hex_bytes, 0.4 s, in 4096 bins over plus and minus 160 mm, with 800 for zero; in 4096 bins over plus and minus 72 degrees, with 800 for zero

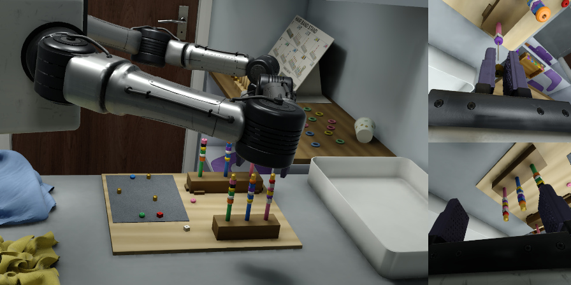R 176 584 1272, 0 100 0, -93 0 37, 94. L 183 632 1598, 0 100 0, -68 0 73, 14. Base. Camera 831, 4 39 92, 99 -11 0

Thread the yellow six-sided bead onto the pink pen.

8008008008008008000008088058B9800800800E8F800800800
